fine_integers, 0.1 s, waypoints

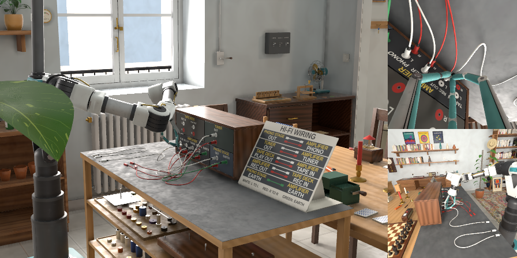R 631 -133 84, 36 -4 -93, -8 99 -7, 4, tips 0 -11 198, 0 5 196, -7 5 198. Base. Camera -820 -2287 700, 57 79 -20, 81 -59 0
63087,-13272,8371,-1279,27760,-837,391,0,-1120,19765,37,548,19595,-697,466,19796,0,0,0

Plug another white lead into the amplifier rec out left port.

63866,-13298,8441,-3251,28611,-855,2064,0,918,18958,-1688,-1046,18493,1804,-1042,18399,-2,-33,1
